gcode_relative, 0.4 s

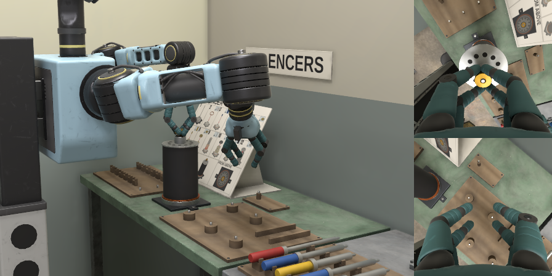R 462 -132 166, 32 27 -91, 64 -77 -1, 34, tips 19 -25 131, 19 25 131, -19 25 131, -19 -25 131. L 394 109 209, 0 0 -100, 89 -45 -1, 0, tips 20 4 129, 19 -11 132, -19 -3 128, -19 11 131. Base. Camera -391 -1379 502, 50 85 -18, 86 -51 0

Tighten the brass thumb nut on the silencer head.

T2 G91 G1 X0.0 Y0.0 Z0.0 A0.0 B-0.2 C-11.1 S0.6
T2 M100 (thumb) -0.4 1.1 0.0
